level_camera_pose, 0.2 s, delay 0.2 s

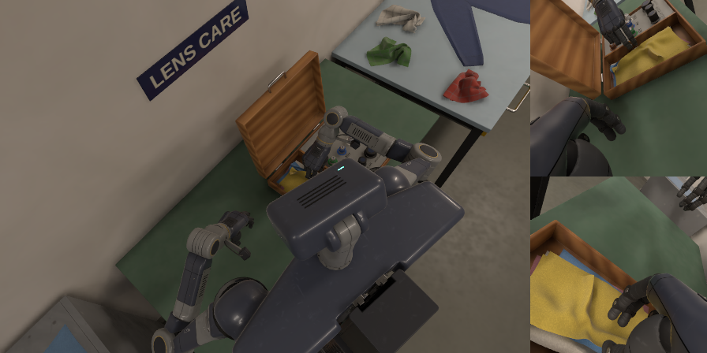R 72 1145 627, 0 100 0, -66 0 -75, 22, tips 15 28 124, 24 65 125, 7 65 125, -10 40 66, -21 39 60. L -186 1054 369, 1 100 0, -45 0 -89, 52, tips 15 -13 125, 24 -80 125, 6 -80 125, -10 -40 66, -21 -39 59. Base. Camera 1224, -9 87 48, 99 11 0
R518786407500600500434500425022t500500500i500500500m500500500r500500500l500500500 L454763342501600500455500411052t500500500i500500500m500500500r500500500l500500500 B500500500

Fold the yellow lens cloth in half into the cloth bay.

R509785411500600500434500425023 Li500501500l499500500
